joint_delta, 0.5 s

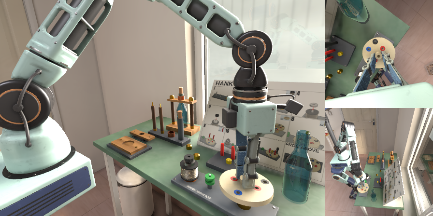R joints 25 36 -38 104 29 50 -27, 315 -394 879, 0 0 -100, -76 -64 0, 23. Torso joints 311. Base. Camera -71 -485 1157, 73 62 -27, 63 -77 -8

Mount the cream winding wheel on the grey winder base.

R497512496501515494490494 B500500500
